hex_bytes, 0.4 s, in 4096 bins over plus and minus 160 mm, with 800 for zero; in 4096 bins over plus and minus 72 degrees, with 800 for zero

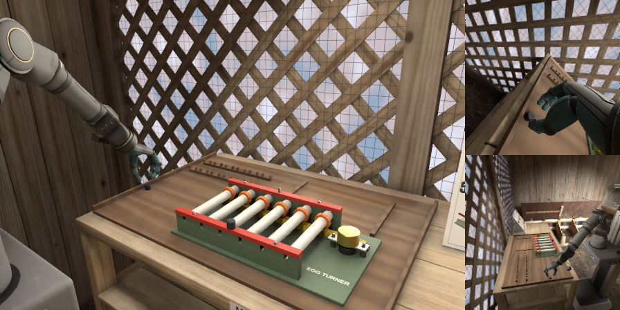R -266 388 937, 0 100 0, 71 0 71, 29, tips 13 18 104, 18 60 105, 3 60 105. Base. Camera 1300, -1 34 94, 100 4 0

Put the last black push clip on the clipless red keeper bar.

7F88128F57F17FF800AD47FE8178008017DF8008007DF801800800800
